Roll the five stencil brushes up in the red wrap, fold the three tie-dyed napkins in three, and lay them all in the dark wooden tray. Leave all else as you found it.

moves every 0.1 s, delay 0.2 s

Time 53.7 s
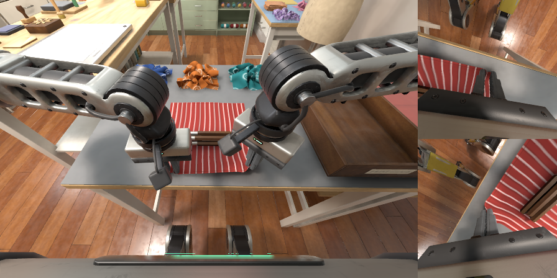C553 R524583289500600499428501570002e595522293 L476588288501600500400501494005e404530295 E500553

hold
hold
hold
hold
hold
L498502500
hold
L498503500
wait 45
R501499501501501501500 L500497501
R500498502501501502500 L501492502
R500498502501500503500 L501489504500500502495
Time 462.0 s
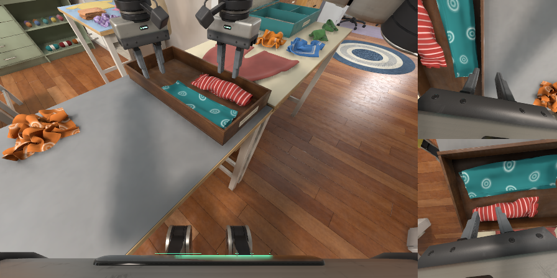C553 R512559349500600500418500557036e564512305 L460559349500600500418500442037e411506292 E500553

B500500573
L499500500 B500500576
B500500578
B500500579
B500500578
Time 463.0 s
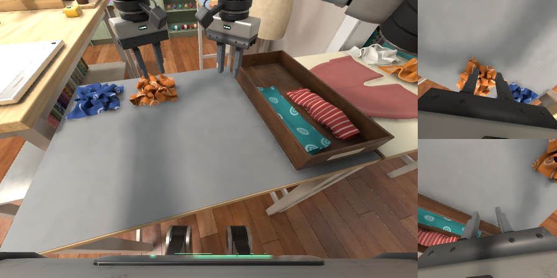C553 R512559349500600500418500557036e564512305 L459559349500600500418500442037e410506292 E500553

L501500500 B500500549
B500500541
R501500500 B500500533
B500500524
L501500500 B500500513
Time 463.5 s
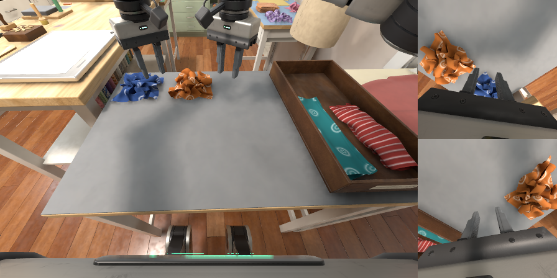C553 R512559349500600500418500557036e566512304 L460559349500600500418500442037e412506294 E500553

R501500500
hold
hold
hold
R504501500500504500500 L501501501500495500500
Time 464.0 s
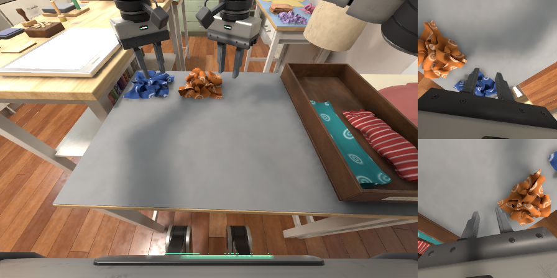C553 R512559349500600500418500557036e567512303 L460559349500600500418500442037e413506295 E500553

R508501501500508500497 L502501503500491500500
R511501501500509500500 L504502504500490500500
R512502501500509500500 L504503504500489500497
R514502501500509500500 L504503504500489500500
R514502501500509500500 L504503505501489500500
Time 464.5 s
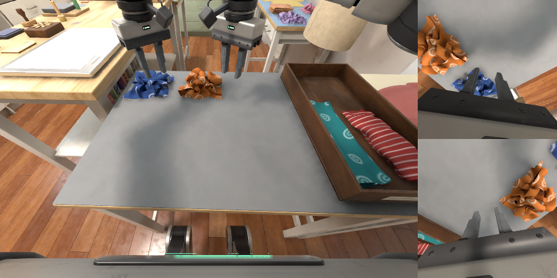C553 R516560350500600500425500566033e570512302 L461560350500600500426500432037e415506296 E500553

R512502501500509500500 L505504505501489500500
R509503501500508500497 L506505505500488500500
R507503502500508500497 L506507506500487500500
R506503502500507500500 L507509507500487500497
R505503502500507500500 L508510507500488500500
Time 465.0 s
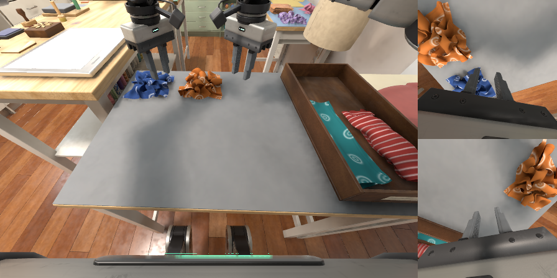C553 R522561350500600500437500578030e575513301 L464562353500600500444500417034e418507298 E500553

R505504502500507500500 L508511507500488500500
R505504502500506500500 L508511507500487500500
R505504502500506500500 L508512507500487500500
R504504503500507500500 L508511507501487500500
R503504503500507500500 L507510507501487500497
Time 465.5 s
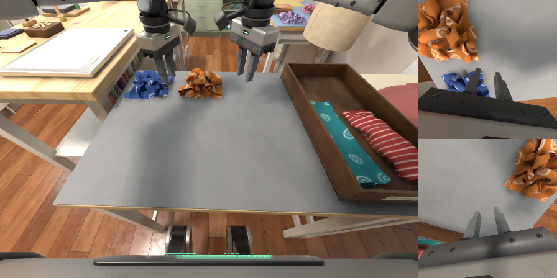C553 R525563352500600500447500585030e577514301 L468568357500600499466499406031e425510301 E500553

R503504502500507500500 L506510506500488500497
R503503501500507500497 L506510505500488500500
R503503501500506500500 L505507504500487500500
R502502501500506500500 L503505503500488500500
L502503502500493500500
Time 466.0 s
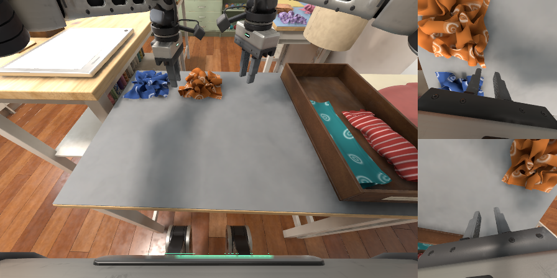C553 R527565353500600500460500591027e577515301 L472574360500600500490500401028e430513302 E500553

R500500500500501500500
hold
hold
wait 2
L500502501500500500504
L501504502501500500507
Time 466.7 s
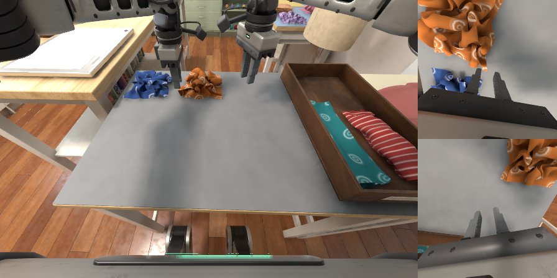C553 R527565353500600500464500593027e577515301 L472575361500600500499500400028e431514303 E500553

L501505503
L501506502
L501508501
L500509500
L500510500
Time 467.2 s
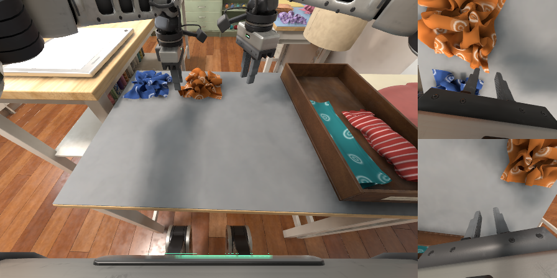C553 R527565353500600500464500593027e577515301 L473577362500600501499501400035e431515303 E500553

L500510500
L500509500
L500507500
L500504500
hold
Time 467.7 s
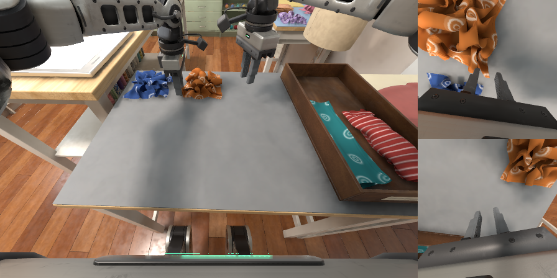C553 R527565353500600500464500593027e577515301 L473583362500600501499501400035e431518304 E500553

hold
L500500500500500499489
hold
hold
L500500500
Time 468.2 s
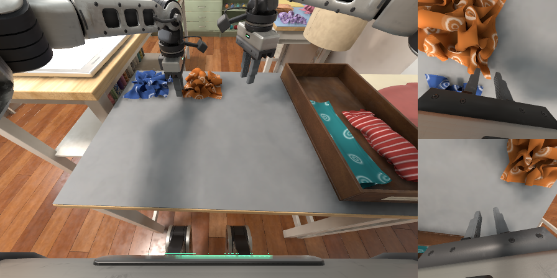C553 R527565353500600500464500593027e577515301 L473583362500600501499501400024e431518304 E500553

L500500500500500500490
L500500500500500500490
L500500500500500500497
hold
L500500500500500500494
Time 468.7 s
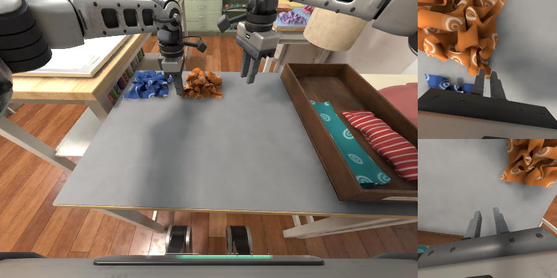C553 R527565353500600500464500593027e577515301 L473583362501600501499501400012e431518304 E500553

L500500500500500500494
hold
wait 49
R498501501500504500500 L499498500500500501500
R496502502501507500500 L498496499
R495503502501508500500 L497495498e499492499
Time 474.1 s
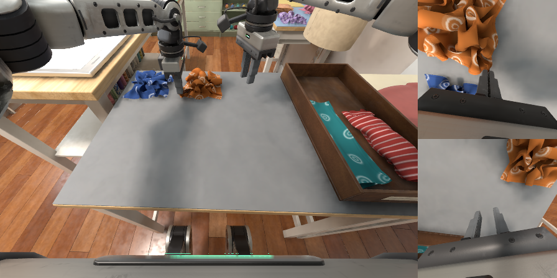C553 R527565353500600500464500593027e577515301 L473583362500600500499500400002e431518304 E500553

R495503502501508500500 L496494498499500500500e498493498
R495504502501508500500 L495493498499500499500
R494504503501508500500 L493493497500500498500
R493504503501507500500 L491492497500500497500
R493504503501507500500 L490492497500500497500
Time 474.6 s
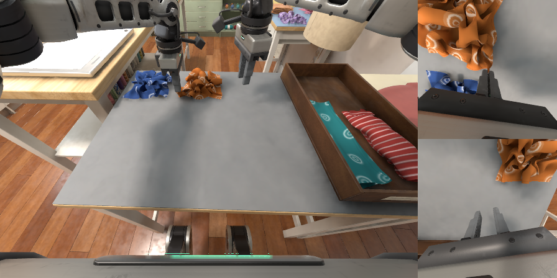C553 R524567354500600502479498598027e575515302 L470580361501600500499500400002e428515302 E500553

R493505503502508500500 L489492497500500497500
R493505503502508500500 L487492497500500497500
R492506504501507500500 L487492496499500497500
R491507505501507501500 L488492496499500497500
R491507504501507501500 L489493497500500497500
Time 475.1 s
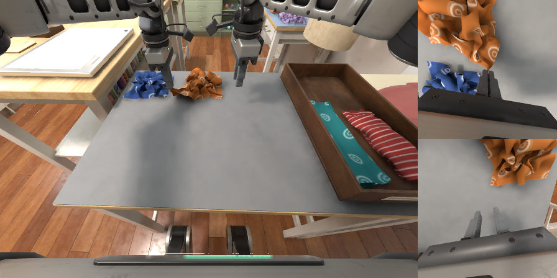C553 R520570356501600504494496600027e571517303 L464575359506600500499500400002e419513300 E500553

R491507504501507500500 L489493497500500497500
R490508505501507500500 L491495498500500497500
R490508505501507501500 L494496499500500497500
R490508505502507501500 L497498499
R491508505502508500500
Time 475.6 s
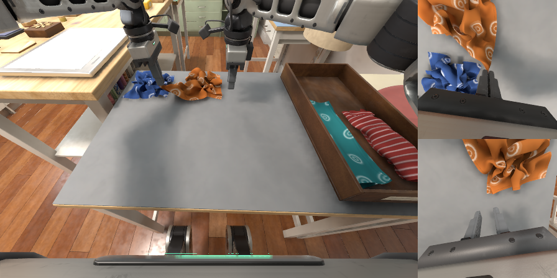C553 R515574359500600506507494600027e566519304 L459572358512599500499500400002e413512297 E500553

R491507505501508500500
R491507505501507501500
R492506504501507501500
R494505503501507501500
R495505502502507501500
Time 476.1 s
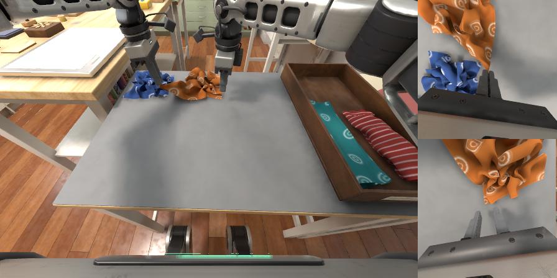C553 R510578361500600508522492597027e560521305 L458572358513599500499500400002e413512297 E500553

R496504502502507501500
hold
R500500501500501500500
hold
hold
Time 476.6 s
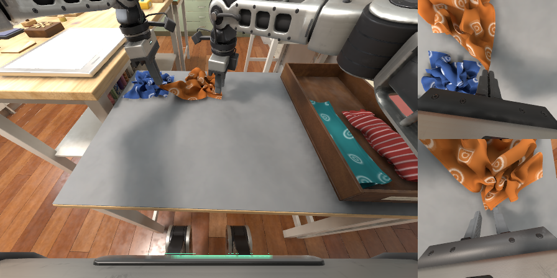C553 R508580362500599510532490594027e559522306 L458572358513599500499500400002e413512297 E500553

R498503497499499500500
R496506495498499500500
R495508494498499499500
R495509493498499499500
R496509494498499500500
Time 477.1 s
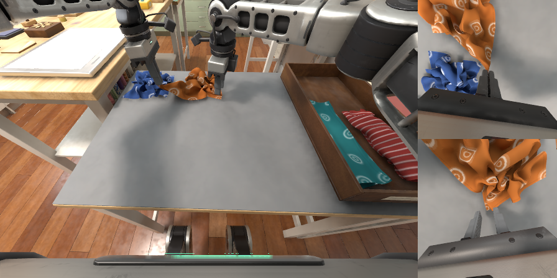C553 R507582361500600508531492595027e558523306 L458572358513599500499500400002e413512297 E500553

R497509496498499500500
R499509498498500500500
R500508500
R500507501
R500506501
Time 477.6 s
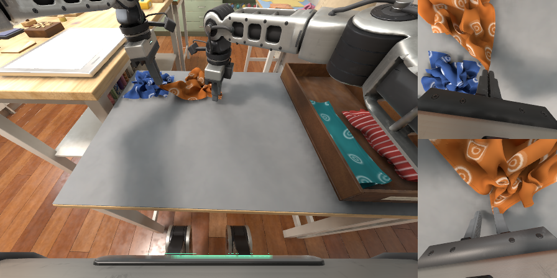C553 R505587359501600505530495595027e557525306 L458572358513599500499500400002e413512297 E500553

R500504502
R501503503
R501501504
R501500505
R502500506
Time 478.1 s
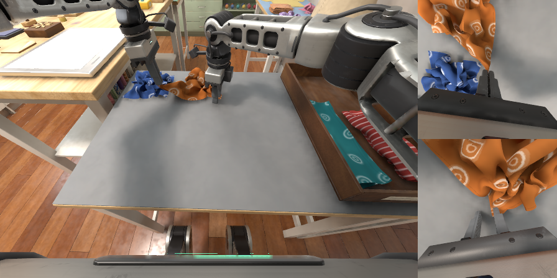C553 R506589360501600505530495595027e556527306 L458572358513599500499500400002e413512297 E500553

R502500506
R502500506
R502500505
R501500504
R501500504
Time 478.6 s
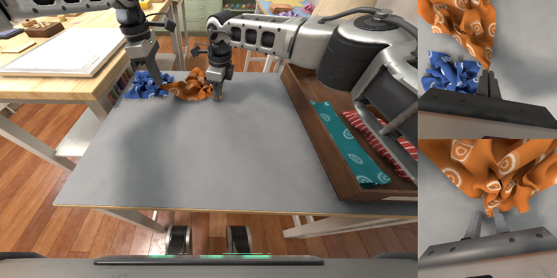C553 R507589363500600505530495595027e553528306 L458572358513599500499500400002e413512297 E500553

hold
hold
hold
R500496500
R500492500499500500500
R500491499498500501500
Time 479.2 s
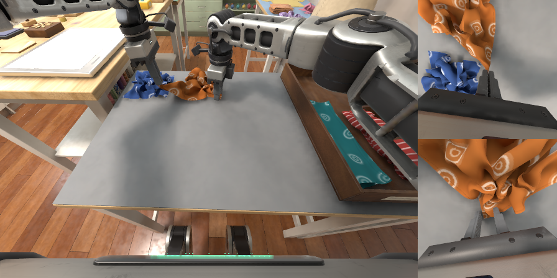C553 R507589364501600505530495595027e553527306 L458572358513599500499500400002e413512297 E500553

R500493499497500501500
R500496497496500500500
R499498493496500500500
R499500490495500500500
R500500489495500500500 L500500500
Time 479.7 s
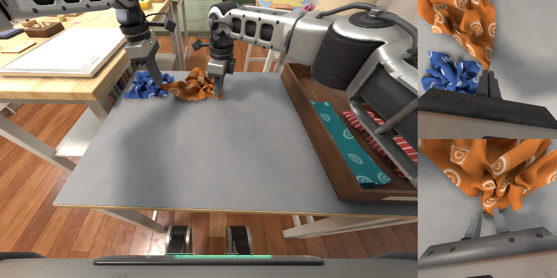C553 R507585363500600500530500595027e551527306 L458572358513599500499500400002e413512297 E500553

R499500490495500500500
R500500493495500500500
R500502496
R500504499499500500500
R501506500
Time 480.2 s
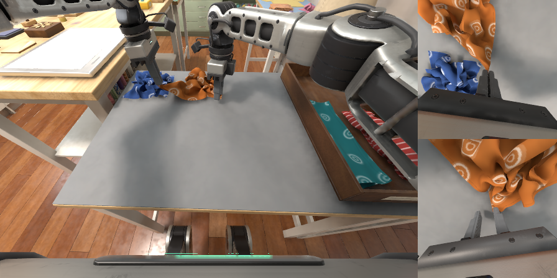C553 R507585358500600491530509595027e551527306 L458572358513599500499500400002e413512297 E500553

R500507500
R500507500
R500505500
hold
R500501500
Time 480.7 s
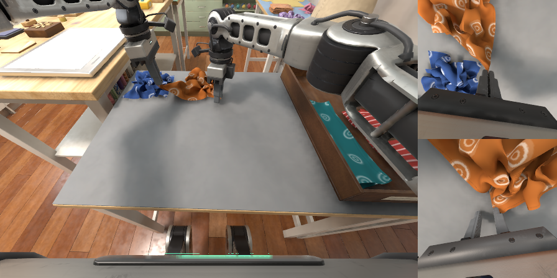C553 R507589358500600490530509595027e550529306 L458572358513599500499500400002e412512297 E500553

hold
hold
R500502500
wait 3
R501502499
R502502497
R503502495
R503502493
R504502492
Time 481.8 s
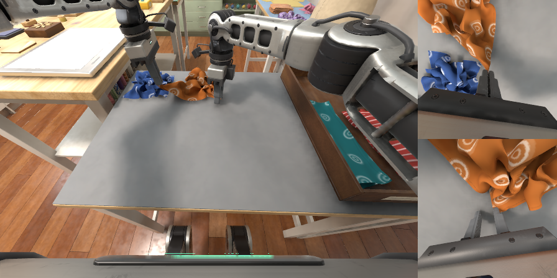C553 R507589357500600491530509595027e553529306 L458572358513599500499500400002e413512297 E500553

R504502491
R505502491
R505502490
R505501491
R505501491
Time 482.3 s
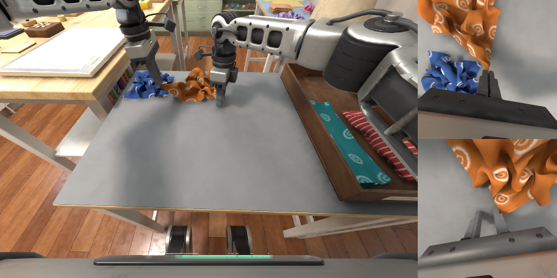C553 R509589353500600491530509595027e560528306 L458572358513599500499500400002e413512297 E500553

R504501492
R504502493
R504502494
R503502494
R503502495
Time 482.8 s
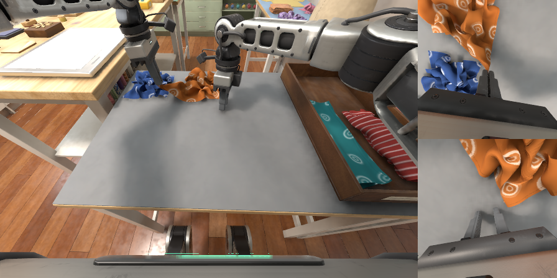C553 R511589349499600491530509595028e565527305 L458572358513599500499500400002e413512297 E500553

hold
R501502499
hold
hold
R501500499500500499500
R501498499501500499500
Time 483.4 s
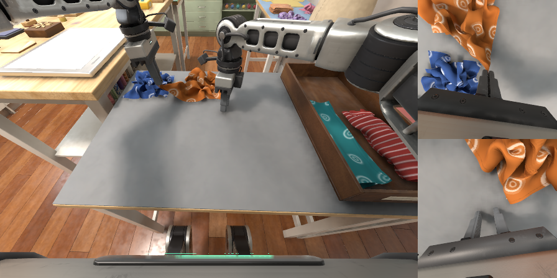C553 R512589348499600491530509595027e566527305 L458572358513599500499500400002e413512297 E500553

R500495500502500499500
R499493501503500500500
R499495503503500500500
R500496505504500500500
R500496508504500500500
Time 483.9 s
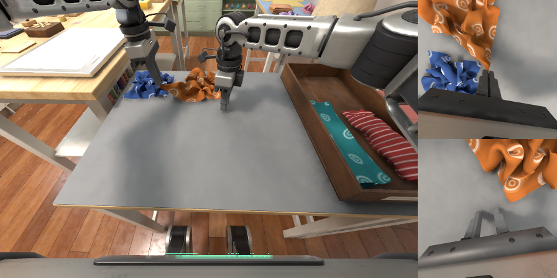C553 R512587348500600495530505595027e567525305 L458572358513599500499500400002e412512297 E500553

R500497510504500500500
R499498510505500500500
R499498508505500500500
hold
R500500502
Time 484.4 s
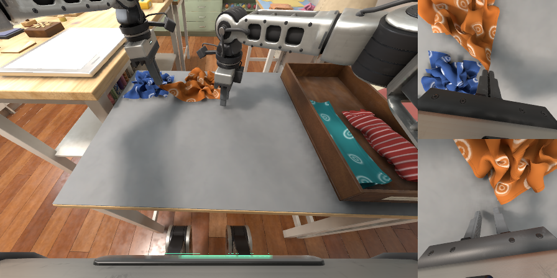C553 R512586353500600504530496595027e567524305 L458572358513599500499500400002e413512297 E500553

R500500501
hold
hold
R499500504500497500500
R498500508500493499500
R496500511500492499500
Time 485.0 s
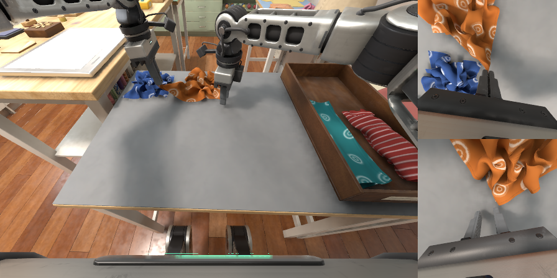C553 R512585354500600504529496595027e566524305 L458572358513599500499500400002e412512297 E500553

R496499514501492500500
R496499514501491500500
R497499513500491500500
R497499510500492500500
R498500507501493500500
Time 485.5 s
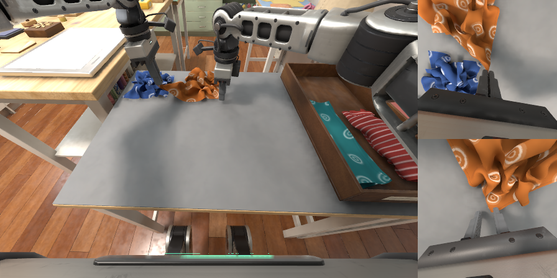C553 R510585360500600505514495599027e559526306 L458572358513599500499500400002e412512297 E500553

R499502503501495500500
R500504501
R500506500
R500507500
R500507500
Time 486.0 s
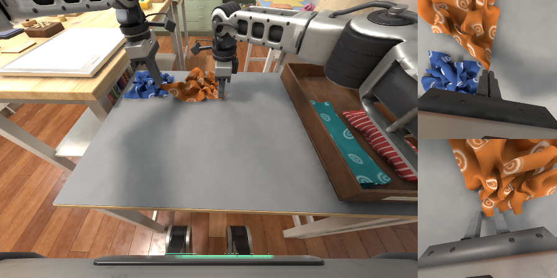C553 R509586363500600505505495600027e557527306 L458572358513599500499500400002e412512297 E500553

R500505500
hold
hold
R500500500500500500497
hold
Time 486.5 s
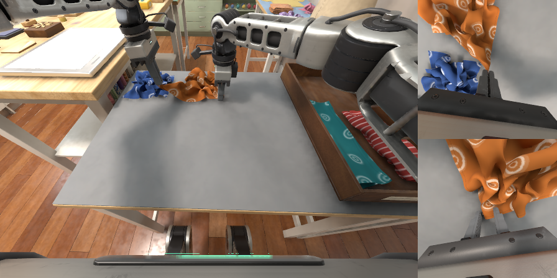C553 R509589363500600505505495600027e557528306 L458572358513599500499500400002e412512297 E500553

R500500501500500500496
R500500502
R500501502500500500494
R500501502
R500500503500500500497
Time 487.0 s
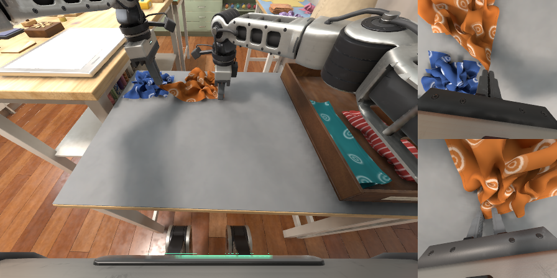C553 R509589364500600505505495600014e556528306 L458572358513599500499500400002e412512297 E500553

R500500503
R500500503500500500496
R500500503
R500500503500500500495
R500500503
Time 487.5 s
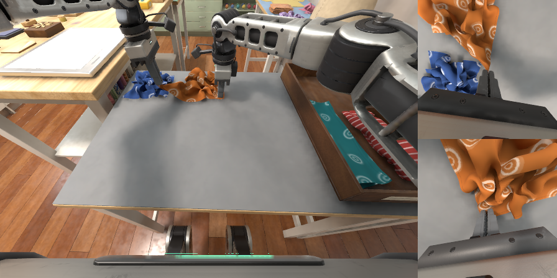C553 R509589365500600505505495600004e554528306 L458572358513599500499500400002e412512297 E500553

hold
R500500501
R500499501
R500497502501500500500
R500495503502500500500
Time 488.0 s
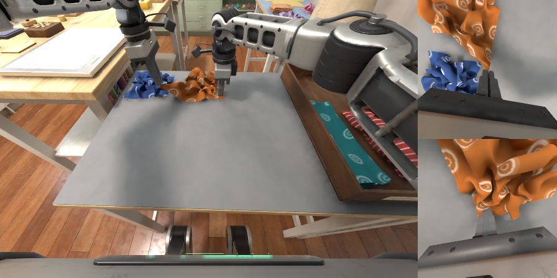C553 R509589366500600505505495600000e553529306 L458572358513599500499500400002e412512297 E500553

R500494504502500500500
R500494505502500499500
R500494506502500499500
R501496506503500500500
R500497507
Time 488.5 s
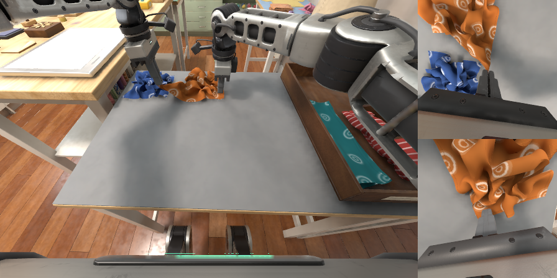C553 R509586368501600508505492600000e552527306 L458572358513599500499500400002e412512297 E500553

R500498507502500500500
R499498506503500500500
R500498505
R501499503501500500500
hold
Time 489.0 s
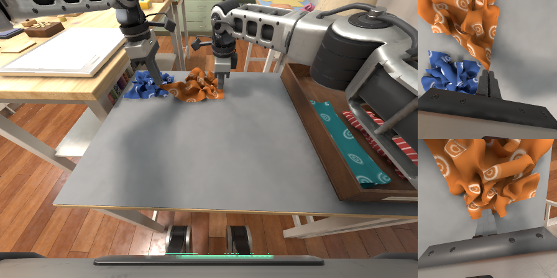C553 R509584372500599513505487599000e551527306 L458572358513599500499500400002e413512297 E500553

hold
R502495499499500502510 L501496500500500499500
R503489498499500503509 L503491500500500498500
R504486496498500503500 L504487500
R505487495498500504504 L505486500500500499500
